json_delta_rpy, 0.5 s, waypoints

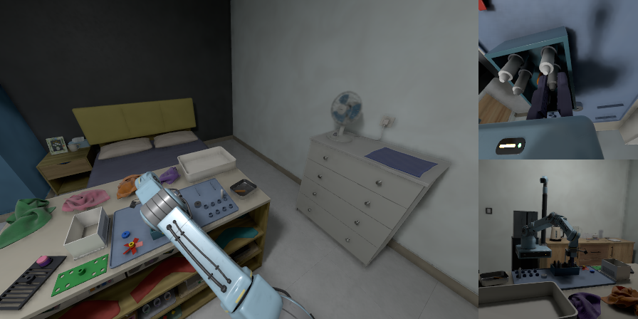R 720 194 81, 0 1 -100, 100 -2 0, 15. Base. Camera 17 138 729, 74 -44 -50, -51 -86 0

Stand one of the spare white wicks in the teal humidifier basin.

{"arm": {"position": {"x": 1.8, "y": 0.1, "z": -0.9}, "rotation": {"roll": 0.0, "pitch": 0.1, "yaw": 0.0}, "grip": 0.36}, "base": {"forward": 0.0, "left": -0.2, "turn_left": 0.0}}
